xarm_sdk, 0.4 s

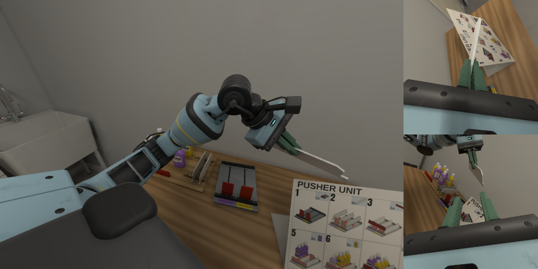R 376 -177 1177, 42 91 1, 65 -30 70, 36. L 497 81 1210, 43 -64 -63, -77 10 -63, 3. Base. Head 41 31. Camera 121 59 1432, 64 56 -52, 66 -75 0
right.set_servo_cartesian([375.5, -176.6, 1177.2, 89.2, -45.7, 156.1])
right.set_gripper_position(278)
left.set_servo_cartesian([496.9, 81.1, 1209.7, -135.3, -27.2, -121.5])
left.set_gripper_position(25)
base.move(0.0, 0.0, 0.0)
head.move(41.4, 31.3)

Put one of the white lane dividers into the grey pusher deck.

right.set_servo_cartesian([375.4, -176.6, 1177.1, 89.0, -45.7, 156.1])
left.set_servo_cartesian([525.9, 97.8, 1264.5, -140.6, -28.7, -101.9])
left.set_gripper_position(0)
base.move(-0.1, 0.1, 0.0)
